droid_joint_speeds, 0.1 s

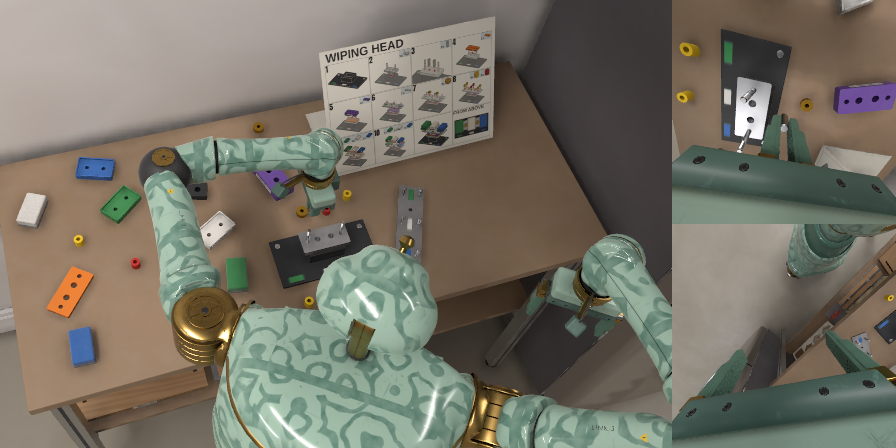R joints 20 134 7 131 164 -92 60, 300 -324 307, 0 0 -100, 0 100 0, 110. L joints 94 41 -91 104 119 -105 42, 481 180 100, 1 0 -100, 81 58 1, 11. Torso joints 320. Base. Camera -357 4 1506, 50 7 -86, 30 -95 9

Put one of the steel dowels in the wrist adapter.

[-0.02, 0.00, 0.00, -0.01, -0.01, 0.00, 0.00, 0.00, -0.08, -0.04, -0.07, 0.35, -0.21, 0.14, 0.37, 1.00, 0.000, 0.000, 0.000, 0.00]
